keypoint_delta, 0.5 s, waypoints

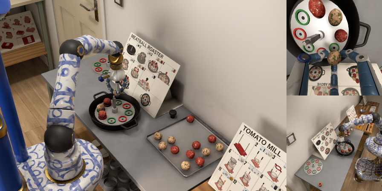R -131 1137 1513, -1 100 0, -12 0 99, 33, tips 0 -26 146, 22 12 146, -21 12 145. Base. Camera 1235, 0 61 79, 100 0 0

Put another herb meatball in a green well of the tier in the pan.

R501505501497501515501500484t500505498i494496497m506497497
